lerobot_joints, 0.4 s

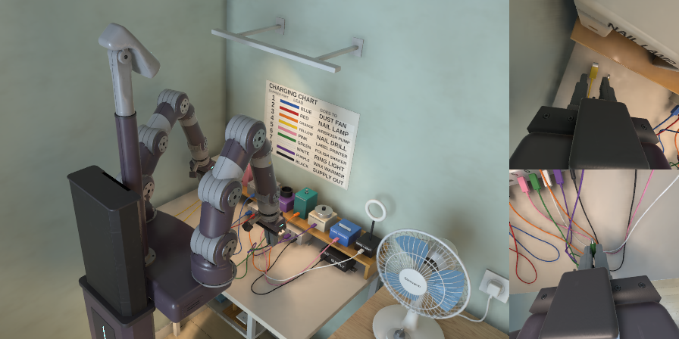R joints -6 8 18 135 0 6 7, 353 -157 125, 21 2 -98, 0 -100 -2, 9. L joints 20 42 8 103 6 13 -10, 499 340 60, 25 6 -97, 26 -97 0, 26. Torso joints 661. Base. Camera -642 -956 1154, 64 57 -51, 69 -73 4
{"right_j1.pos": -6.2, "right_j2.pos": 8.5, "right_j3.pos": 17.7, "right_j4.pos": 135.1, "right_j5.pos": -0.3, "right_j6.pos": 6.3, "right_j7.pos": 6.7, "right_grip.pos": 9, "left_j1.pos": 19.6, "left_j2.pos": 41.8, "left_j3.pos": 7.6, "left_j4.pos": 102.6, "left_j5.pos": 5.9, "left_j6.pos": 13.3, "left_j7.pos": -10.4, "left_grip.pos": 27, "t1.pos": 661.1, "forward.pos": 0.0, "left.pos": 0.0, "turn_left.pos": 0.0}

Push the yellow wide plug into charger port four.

{"right_j1.pos": -6.2, "right_j2.pos": 8.5, "right_j3.pos": 17.7, "right_j4.pos": 135.0, "right_j5.pos": -0.3, "right_j6.pos": 6.3, "right_j7.pos": 6.7, "right_grip.pos": 0, "left_j1.pos": 19.8, "left_j2.pos": 44.0, "left_j3.pos": 8.6, "left_j4.pos": 101.2, "left_j5.pos": 8.1, "left_j6.pos": 11.6, "left_j7.pos": -13.6, "left_grip.pos": 27, "t1.pos": 661.0, "forward.pos": 0.1, "left.pos": 0.0, "turn_left.pos": 0.0}
